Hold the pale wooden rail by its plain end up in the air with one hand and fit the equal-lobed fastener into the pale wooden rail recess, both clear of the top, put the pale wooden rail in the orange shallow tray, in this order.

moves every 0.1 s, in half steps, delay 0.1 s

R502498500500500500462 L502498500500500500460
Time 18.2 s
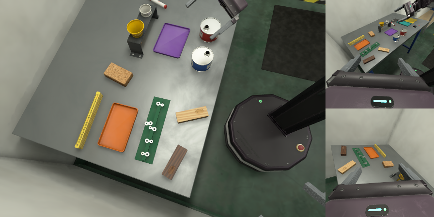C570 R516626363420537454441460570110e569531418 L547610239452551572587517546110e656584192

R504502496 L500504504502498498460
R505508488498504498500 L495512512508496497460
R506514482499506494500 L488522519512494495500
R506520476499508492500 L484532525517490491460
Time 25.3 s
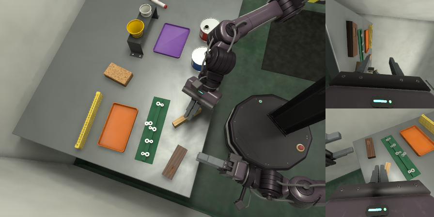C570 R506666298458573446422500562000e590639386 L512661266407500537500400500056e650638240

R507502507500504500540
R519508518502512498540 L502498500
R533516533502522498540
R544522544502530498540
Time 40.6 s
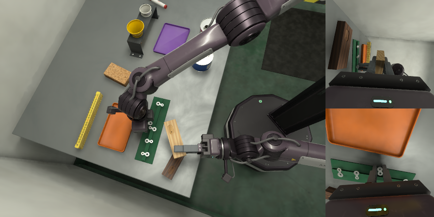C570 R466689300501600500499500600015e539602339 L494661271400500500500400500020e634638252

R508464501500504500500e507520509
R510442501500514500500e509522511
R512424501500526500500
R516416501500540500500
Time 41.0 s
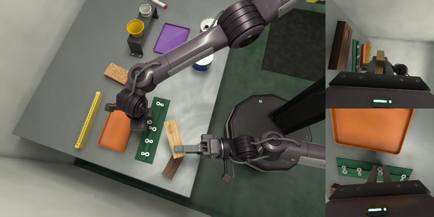C570 R466680300500600500507500600015e542609342 L494661271400500500500400500020e634638252

R518416498500548500500
R520420496500550498500
R523428494500550498500
R529440490500550498500
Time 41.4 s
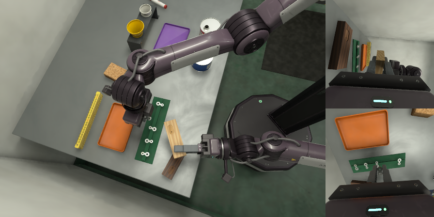C570 R469662300500600499542500591015e548614338 L494661271400500500500400500020e634638252

R535454485500550500500
R542470481502548500500
R548480478502548498500
R550488474500548498500
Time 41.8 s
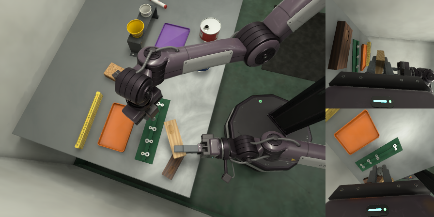C570 R477654297500600500573500569015e555619332 L494661271400500500500400500020e634638252

R551494472500548500500
R550494474500546500500
R546498478500542500500
R536506483500532500500
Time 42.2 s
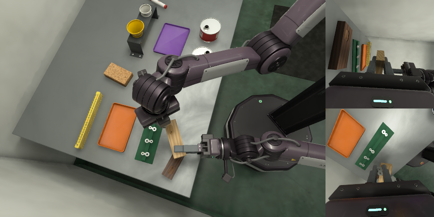C570 R487652292500600499592500538015e564625331 L494661271400500500500400500020e634638252

R523516488500520500500
R510520495
R504520500500502498500
hold
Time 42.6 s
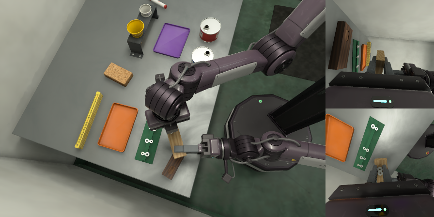C570 R491656290500600499597500526015e566627332 L494661271400500500500400500020e634638252

R502500500500500500500
hold
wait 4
R504500500
R504504500500498502500
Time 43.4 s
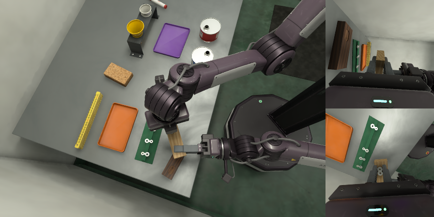C570 R491657290501600499597500525015e566627332 L494661271400500500500400500020e634638252

R504506500
R504504500
hold
hold
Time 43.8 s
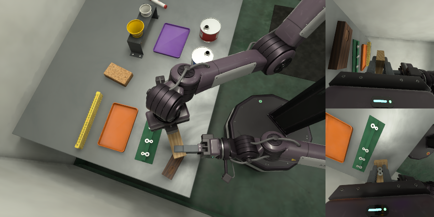C570 R491658290500600499596500526015e566627332 L494661271400500500500400500020e634638252

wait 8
R502498500500500500508
hold
hold
hold
hold
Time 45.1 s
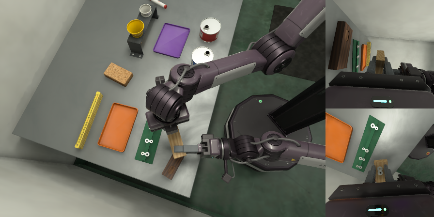C570 R491659290500600499596500526023e566627332 L494661271400500500500400500020e634638252

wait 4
Re495502516
hold
Re492502517
hold
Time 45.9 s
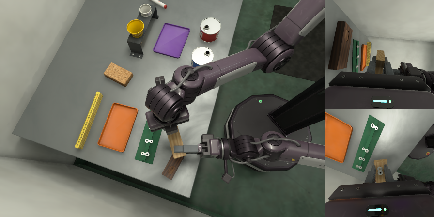C570 R491659290500600499597500526023e566628335 L494661271400500500500400500020e634638252

Re489500513
hold
Re485494511
hold
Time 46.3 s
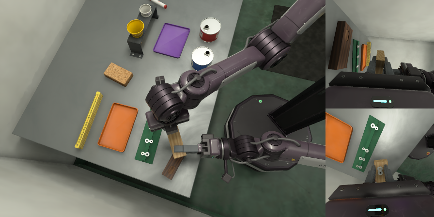C570 R491659290500600499596500526023e564629338 L494661271400500500500400500020e634638252

Re483490509
R504498500500500500539
R502490500e484490503
R504482500e484490501
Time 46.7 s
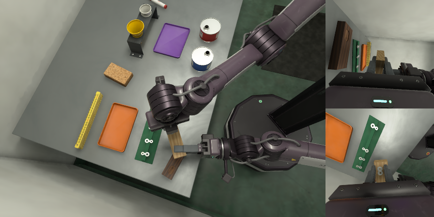C570 R491658290500600499596500527023e561627340 L494661271400500500500400500020e634638252

R504480502490500497500
R504484502476500494500
R504490502465500491500
R506496504459500488500
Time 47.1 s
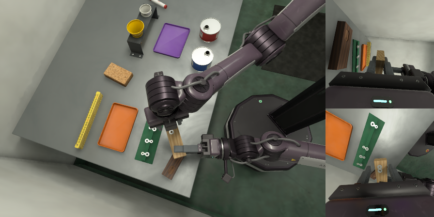C570 R491655290503599487596500527062e564629338 L494661271400500500500400500020e634638252

R505498506455500488500
R503500506455500488500
R504504502461502489500
R506506497469502491500
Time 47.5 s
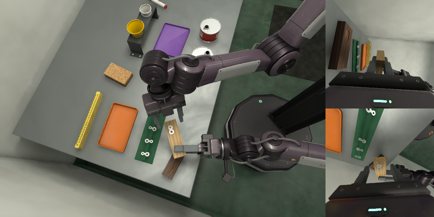C570 R491655291512588454596500526062e571628328 L494661271400500500500400500020e634638252

R507514489480500496500
R508522483492500499500e497492490
R507524485e494496499
R507518489502500500460
